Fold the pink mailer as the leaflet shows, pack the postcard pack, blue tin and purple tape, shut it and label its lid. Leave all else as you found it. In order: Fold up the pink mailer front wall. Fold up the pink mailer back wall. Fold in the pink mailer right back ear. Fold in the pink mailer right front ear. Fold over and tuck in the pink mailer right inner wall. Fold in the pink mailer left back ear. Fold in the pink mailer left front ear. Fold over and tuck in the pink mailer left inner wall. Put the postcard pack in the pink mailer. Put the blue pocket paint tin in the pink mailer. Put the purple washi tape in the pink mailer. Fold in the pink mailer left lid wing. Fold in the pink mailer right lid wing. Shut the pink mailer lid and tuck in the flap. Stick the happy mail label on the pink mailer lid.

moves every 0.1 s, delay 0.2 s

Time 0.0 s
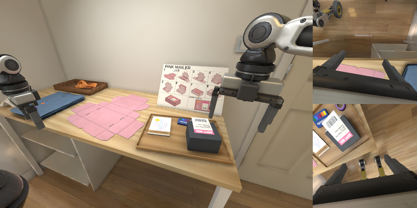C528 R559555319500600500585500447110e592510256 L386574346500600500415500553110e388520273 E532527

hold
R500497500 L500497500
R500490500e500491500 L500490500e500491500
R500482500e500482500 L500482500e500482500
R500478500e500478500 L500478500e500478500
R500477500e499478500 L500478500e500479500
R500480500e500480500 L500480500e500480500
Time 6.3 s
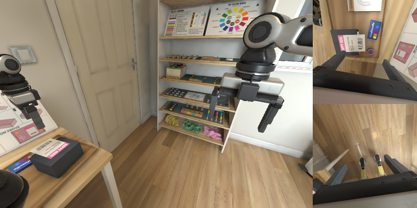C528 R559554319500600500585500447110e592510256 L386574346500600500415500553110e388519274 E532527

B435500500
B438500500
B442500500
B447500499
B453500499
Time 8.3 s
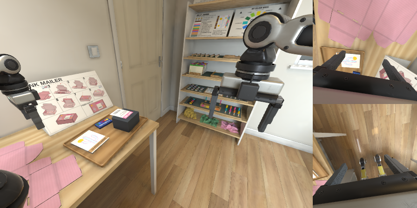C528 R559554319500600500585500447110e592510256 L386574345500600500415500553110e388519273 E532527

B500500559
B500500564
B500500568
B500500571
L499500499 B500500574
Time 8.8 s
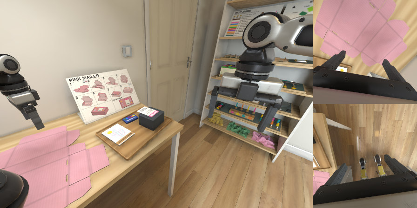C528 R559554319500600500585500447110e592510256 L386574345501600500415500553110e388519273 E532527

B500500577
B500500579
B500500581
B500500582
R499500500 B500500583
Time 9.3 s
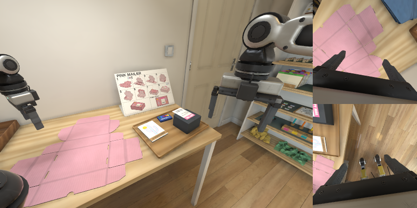C528 R559554319500600500585500447110e592510256 L386574345501600500415501553110e388519273 E532527

B500500583
B500500582
B500500581
B500500580
B500500579
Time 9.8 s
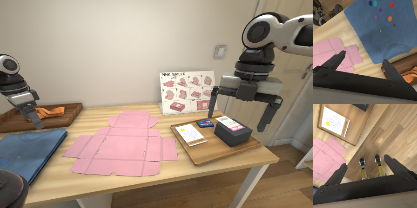C528 R558554319500600500585500447110e592510256 L386574345501600500415501553110e388519273 E532527

B500500576
R501500500 B500500573
B500500570
B500500566
B500500562
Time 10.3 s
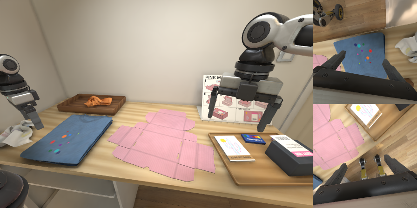C528 R559554319500600500585500447110e592510256 L386574345501600500415501553110e388519273 E532527

B500500558
L501500501 B500500553
B500500547
B500500542
B500500536
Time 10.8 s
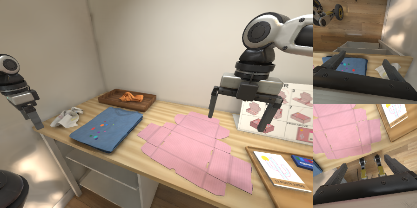C528 R559554319500600500585500447110e592510256 L386574345501600500415501553110e388519273 E532527

B500500530
R501500500 B500500524
B500500518
L501500500 B500500512
R501500499 L501500501
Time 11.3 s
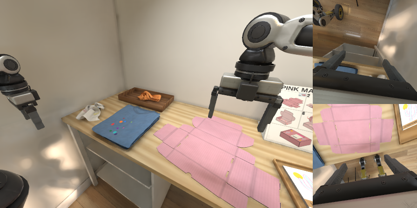C528 R559554319500600500585500447110e592510256 L386574345501600500415501553110e388519273 E532527

hold
R500500500
hold
L500500500
hold
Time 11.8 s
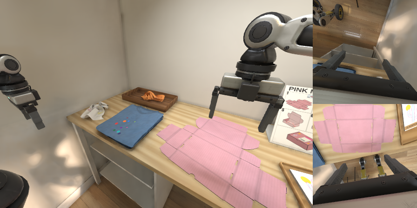C528 R559554319500600500585500447110e592510256 L386574346500600500415500553110e388519273 E532527

hold
E495502
E474511
E442524
E409538
E386547
E379550
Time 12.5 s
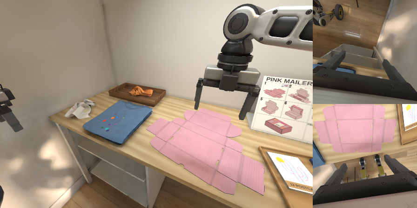C531 R545553326500600500592500460110e587509269 L370572327501600500408500540110e383518256 E523531

E389546
E415535
hold
hold
hold
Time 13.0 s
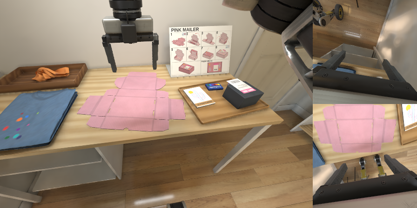C545 R485548334500600500599500517110e551504309 L338567239500600500401500483110e387513186 E490545

hold
hold
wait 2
R492499527512496506494 L476506514501505511494
R483498555525492511488 L451512529502511523488
R481493565530489512500e505500501 L444511537503515527500
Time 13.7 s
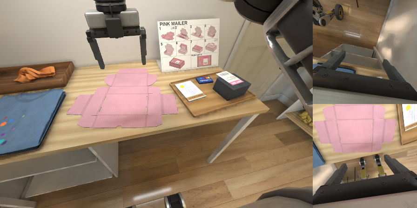C546 R479547334499600503597501522110e548503311 L336567232498600500402498479109e389513181 E487546

R482487564532488511493e507498500 L446506541503516529494
R484478561535486509500 L451498545503517530500
R484472559537484506492 L456493551502519530493
R484464555539482503500 L463488555502520529500
R484458549542480500493e507499500 L470483558502521529495
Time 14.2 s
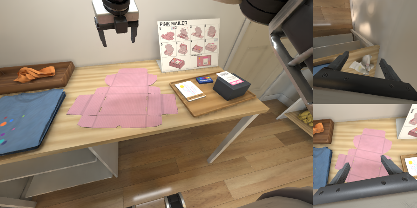C546 R470540368474580554589498546083e550504311 L308570254450586513414449506085e382519191 E487546

R484455538544478497500e508498500 L479479561501522529500
R484454526544478493492 L487476563500522528494
R484458514543478490500 L496474563500522527500
R483464504542478487493 L504474563500523527495
R483472495541478484500 L512474562499523526500
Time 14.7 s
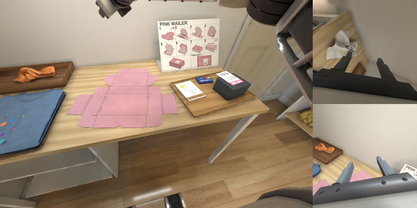C546 R461517389448526581565450557068e554504312 L295560287424551540459415532074e377529203 E487546

R483480487541479482493 L518474561499522525495
R485491481540480480500 L525476558499521524500
R486501477539480479493 L531478556498521523495
R489512474538480477500 L536480553498522523500
R492523474537480475493 L539482551498521523496
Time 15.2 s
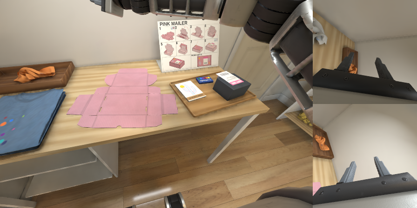C546 R452506383420493559521404516047e558512315 L305547320432518571517410539059e375539215 E487546

R496533474535480473500 L544485548497521522500
R501542477534481472492 L547488545497521522495
R508550480532481470500 L550490541497521522500
R514557484530481468494 L554494539496521522495
R521559490528482468500 L556497535496521522500
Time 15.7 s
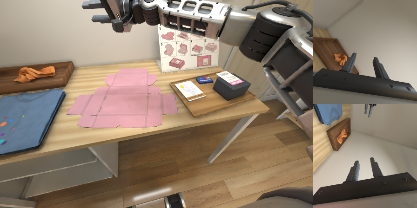C546 R450524370404511524478416450032e563523317 L329538347463499593567430526050e376543228 E487546

R528559495525483469494 L558502533495521523495
R533557499521484469500 L559506530494521523500
R538554503519486469495 L560508526494521523495
R543549507517487470500 L561512522494522524500
R547545509514488470495 L561516519493522526494
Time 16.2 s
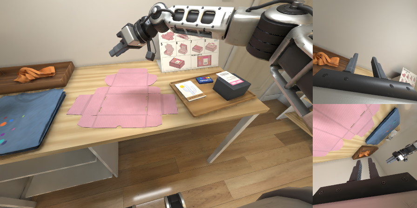C546 R464556366420559510466470411015e566522317 L361538366503500600595469497035e377536240 E487546

R552538512512489469500 L561521516492523528500
R552530512510490471500e498486497 L556523511491522527500
R533515507506495482500e498489498 L533515506494513517500
R510504502 L510504501
R500501500500500499500 L500501499
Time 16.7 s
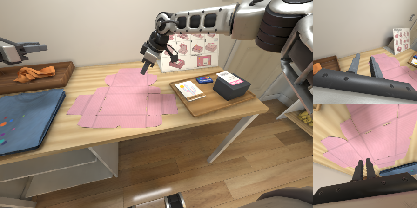C546 R491577371459590515481508402010e566517316 L393549374537525589590513459029e383529253 E487546

R499500500
hold
hold
hold
R524515503504494486497 L523518506496512516493e511492519
R549529508507488473500 L544537512491523533486
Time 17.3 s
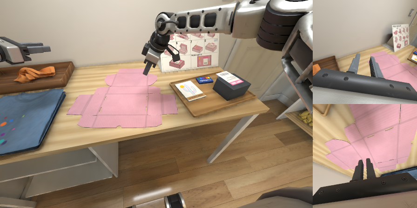C546 R492577372461591516482509402010e566516316 L394549374538526589590514458029e383528254 E487546

R556532513507491472492 L547547511488525540500
R550530514507497477500 L536551506486524542493
R529532508504500486500 L522550501483522542500
R509534503e497519504 L512548498482518542494
R501522501e500516503 L503547496482514540500e541505531
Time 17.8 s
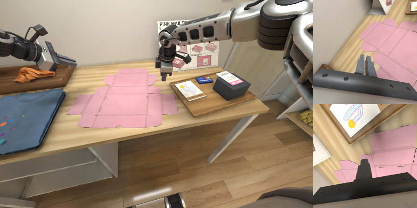C546 R515592377498597524500524403000e565516316 L413571378539568562543546423006e396523271 E487546

L497544496484510535500e536519526
R499499500501500500500 L496541497490505521500e524523515
L498536498497501508500
L499523499
hold
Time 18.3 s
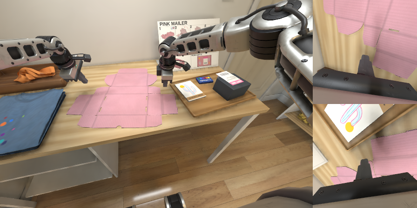C546 R516599377500597524501524403000e564521317 L414595377500593536500536407000e416527286 E487546

hold
hold
R499517499 L499517498
R498532498 L498531497
R498529498500499500500 L498529497
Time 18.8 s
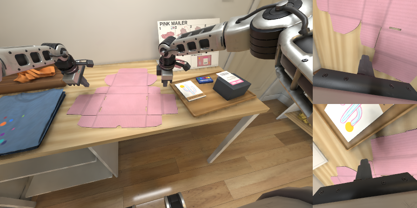C546 R516600377500597525500525403000e565521317 L414599377500593536501536407000e416530287 E487546

R499515498 L500516498
R500506496 L500506496
R500502494 L500502493499500500500
R500502493499499500500e506503500 L499501489493499500500
R500502493499498500500e508505500 L499502486489497500500e506506503
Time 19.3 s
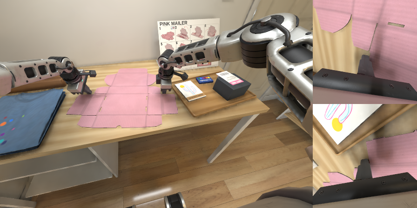C546 R515610376500597525501525403000e563526318 L413610375500593536501536407000e416536287 E487546

R499501495500496500500 L501502482491496499500
R499501494499495500500 L499502476495495499500
R498501493499494500500 L498501473498494500500
R497501493500494500500 L499501474499494500500e475486483
R497501493500495500500 L500501474499495500500e476493483
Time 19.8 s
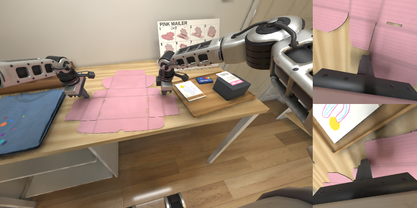C546 R515611373498597524507524403000e566527318 L413611365498597525508525403000e412534285 E487546

R497501493499495500500 L501501474499495500500e478494482
R497501494499494500500 L501500475500495500500e481492483
R496501494500494500500 L501500476500495500500e483495484
R497501495500496500500 L501501481499496500500e487498486
R498500497499497500500 L500499488499497499500e492500492
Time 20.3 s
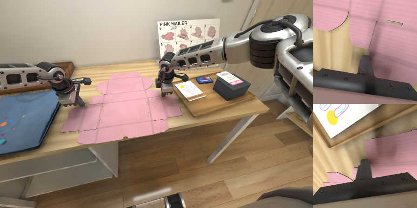C546 R514611370496597524518524405000e568526317 L413610351495597524517525405000e399528275 E487546

R498494500 L499494497
R498487500500500501510 L501487503500500499510
R496478486503500501508 L511482502499501493509
R494475467506500501511 L523481498498501486510
R490481453508500502500 L532487497497502481500
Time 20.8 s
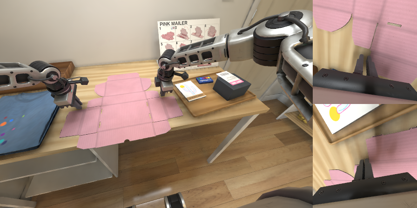C546 R512607368494597524521525405008e569525317 L414607347497597523521523405010e395526271 E487546

R488491446509500502509 L537496498496503478512
R487497444510500502500 L539500498496503476500
R487497443510501502508 L540500498497503476509
R487497442509501502500 L540503499497502478500
R485497444509500502506e471497503 L538508500497502481500
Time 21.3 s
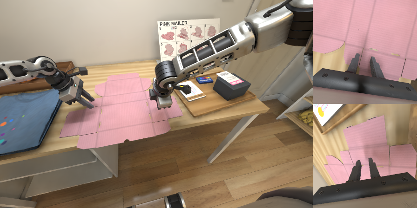C546 R506599340491591540520541411031e574513313 L433602346536592516523508403042e394531270 E487546

R478502447507500502500e456503505 L530512502498501489500
R469507452505500502503e443511504 L520514503500501496500
R461514460503501501500e437519501 L510513502
R456519470e440523496 L502512500
R466522485
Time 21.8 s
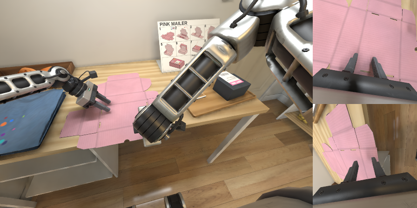C546 R493601311488584553518554418040e554513315 L449608346556582512521500402041e398541273 E487546

R481522499
R492515504 L500504500
hold
hold
hold
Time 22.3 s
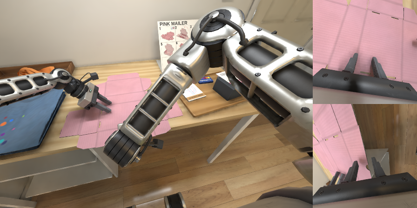C546 R480610306488584553518555418040e534524314 L449609347557581512521500402041e398542274 E487546

hold
hold
R500500501
hold
R500500501
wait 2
R501500505 L500509500
R501499510 L500514500
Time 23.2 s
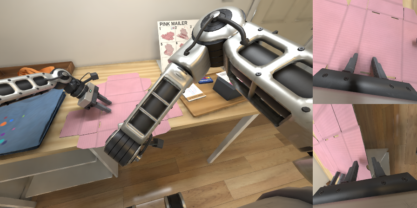C546 R480610307488584553518555418040e535524314 L449609347557581512521500402041e398542274 E487546

R500496511
R499492510 L500515500
R498487510
R496482512 L500515498499500502500
R494479518
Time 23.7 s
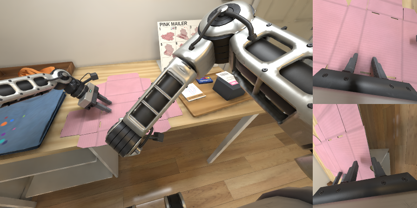C546 R481607311488584553518554418041e537522315 L449609348557581513522500402041e398543274 E487546

R492477524
R492480527
R493485528
R493492528
R494497529e503498500 L500515496
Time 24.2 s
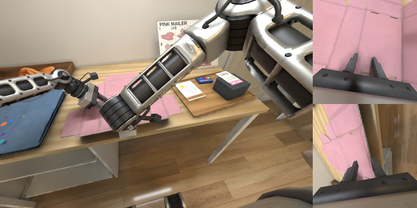C546 R479597319488584552518554418041e543515315 L449609348557581514523501403041e398543274 E487546

R494503529
R495508527
R496512522
R496512517
R498511512
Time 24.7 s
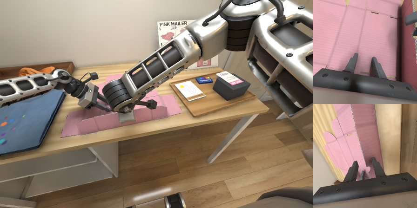C546 R476597332488584553518554418040e544516315 L449609348557581514523501403041e399543274 E487546

R499509507
R500507504
R500505502499500499500
R502500494493500498500
R504496484486500496493
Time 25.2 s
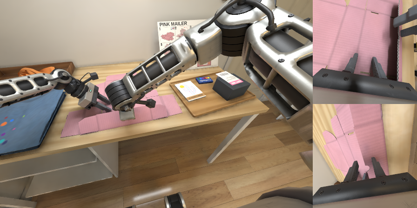C546 R475600336488584553518554418040e544519316 L449609348557581514523501403041e398543274 E487546

R506503476479500495500
R506514473473500494489
R505517477471500493500
R503514483473500494494
R501509491484500497500
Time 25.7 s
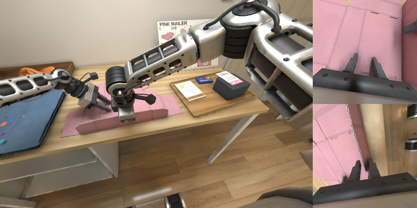C546 R477602325495598520521520404024e547520317 L449609348557581514523501403041e398543274 E487546

R500504498495500499482 L499511495498501502503
L492492491494499500500
R501502498499500499500 L482471489489494499505
L477457489481488495500e493477495
R502499496 L474460486473484493505
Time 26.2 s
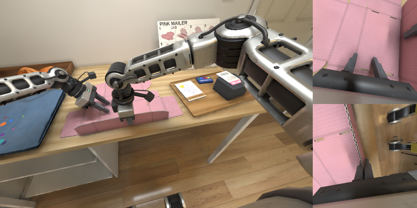C546 R478604321499600500522500402003e547526317 L447606345558581510525494403047e398542273 E487546

R505485484497500501500 L471464486470482492500
R508468471495500503500 L472465486469481491504
R509460464494499504500 L473466486469481491500
R509459463494499503500e519477497 L474468487469482491504
R509459463494499503500e517478496 L477476486469482491500
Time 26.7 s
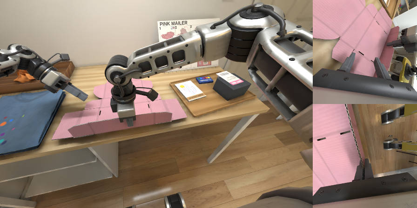C546 R480595312496600495522496402003e551523317 L432584338569571490547444432056e396534272 E487546

R509460463493500504500e517481495 L482485484470482492504
R510460463493500504500 L487496483470482492500
R509461464494499503500 L491505483469482491504
R507468471495499503500 L495512483469481491500
R505476478495500502500 L497515483471482492500
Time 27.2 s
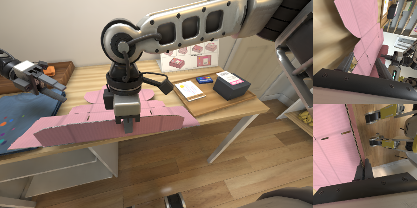C546 R486573292489598484523487404003e561511315 L421575329585549481549413493068e396536272 E487546

R503487488497500501500 L498513485476485493500
R501496496 L499510489482489495500
L499506495490494497500
L500502499497498499503
hold
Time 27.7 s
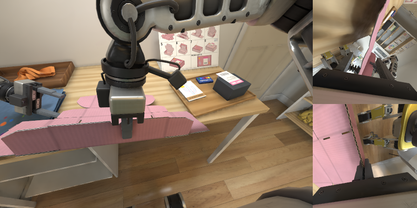C546 R488564284487597479524483405003e565507313 L420581322595530488532416545068e389543263 E487546

hold
hold
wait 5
L530502497502500492489e496501494
L558503495504500483475
L558503494504500482500
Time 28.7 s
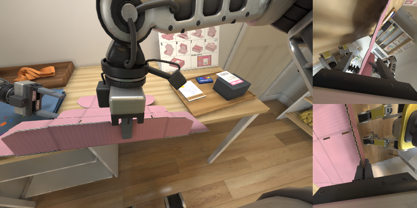C546 R488564284487597479524483405003e565507313 L422582322595528489530416545071e389543263 E487546

L544501495503500485484
L525501497502500491500
L510501499501500496470
L503500500
hold
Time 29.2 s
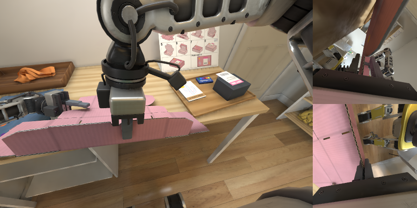C546 R488564284487597479524483405003e564508313 L445583319599504489508409540016e388550260 E487546

R499500500
R499501500 L500500501501500501500
R499503501 L501499504509501502500
R499506502501500499500 L502498507519503503500
R498510504502500498500 L502498509528504504500
R497514506502500497500 L502498510533504504500
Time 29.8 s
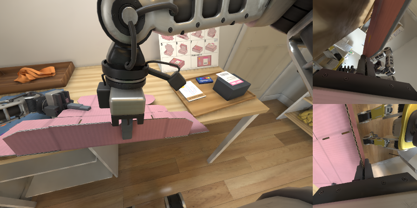C546 R488565284487597479524483404003e564508313 L445583320599505488509407534003e389550261 E487546

R497516507503500497500 L502499510536504505500e500493503
R497517509503500498500 L502500509538504506500e498493501
R497519509503500499500 L502502507539504506500e496496497
R496522510504500499500 L502505506539504506500e494497492
R496524511505500498500 L501508505539503506500e492500489
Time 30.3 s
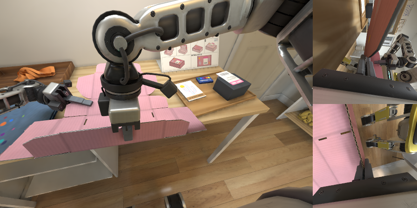C546 R487573287493598483523485404003e560510314 L446581325597520488516405474003e390548263 E487546

R496525512505500498500 L501509504539503505500e492503488
R496527513504500498500 L501512502538503505500e492505486
R496527512504500498500 L501515502536502505500
R496527512505500499500 L500517501532501505500
R496526512505500499500 L500519501529501504500
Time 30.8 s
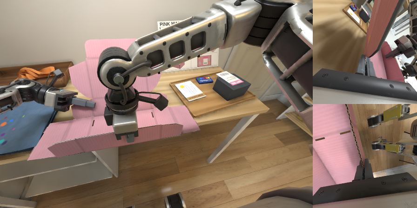C546 R485587293497600490522491403003e554514316 L447586328594533503521449417003e386548257 E487546

R496524511504500499500 L500519502524501503500
R497522510503500499500 L500518502518500503500
R497517508502499500500 L500515503510500502500
R498512506502499500500 L500512503
R498507503502500500500 L501508503
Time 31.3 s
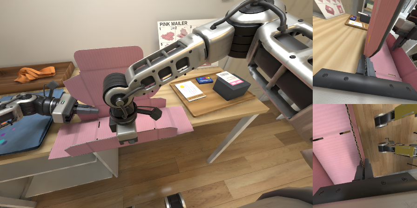C546 R483601299500600497521497402003e549521317 L446595329592534519522497402003e385555251 E487546

R499504502 L502505502500500500500
hold
L501502500
hold
hold
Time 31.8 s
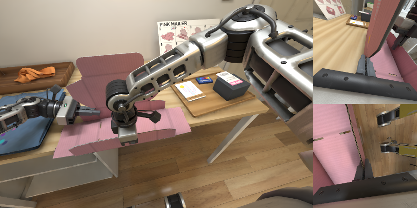C546 R483605301499600499521499402003e548523317 L445599331592534520522500402003e386557252 E487546

R501499501501500499519 L502502500
R503494501501500500527 L502503500
R505475500
R507458501500500502500
R518463512499500509500e545482497
R530478524498501516500
